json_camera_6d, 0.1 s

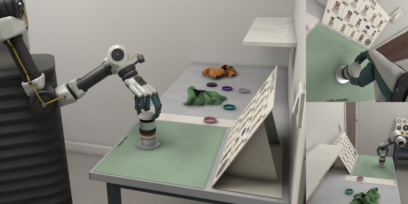R -20 40 1287, 3 94 34, 81 18 -56, 52, tips 15 13 124, 24 79 125, 6 80 125, -10 40 64, -21 39 58. Base. Camera 604, -3 -94 -34
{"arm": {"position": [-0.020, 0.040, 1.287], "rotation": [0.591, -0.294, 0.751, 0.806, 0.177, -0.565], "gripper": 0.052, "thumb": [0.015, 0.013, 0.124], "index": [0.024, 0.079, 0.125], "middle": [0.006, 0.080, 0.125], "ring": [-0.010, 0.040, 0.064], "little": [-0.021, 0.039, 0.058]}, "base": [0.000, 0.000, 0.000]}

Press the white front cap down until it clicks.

{"arm": {"position": [-0.020, 0.039, 1.287], "rotation": [0.591, -0.295, 0.751, 0.806, 0.178, -0.564], "gripper": 0.038, "thumb": [0.015, 0.017, 0.124], "index": [0.023, 0.077, 0.125], "middle": [0.007, 0.078, 0.125], "ring": [-0.010, 0.040, 0.061], "little": [-0.020, 0.039, 0.056]}, "base": [0.000, 0.000, 0.000]}
